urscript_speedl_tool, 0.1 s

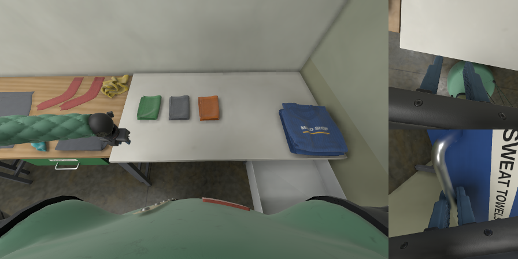R 576 970 -17, 25 55 80, -1 -82 57, 12. L -344 682 351, 0 99 17, 100 0 0, 32. Base. Head 0 58. Camera 1674, 0 85 53, 100 0 0

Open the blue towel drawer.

speedl(in_tool([-0.003, -0.008, -0.012, 0.00, 0.00, 0.00]), a=5) # right
rq_move(255) # right
speedl(in_tool([0.000, 0.000, 0.000, 0.00, 0.00, 0.00]), a=5) # left
rq_move(180) # left
set_base([0.000, 0.000, 0.00])
set_head([0.00, 0.00])
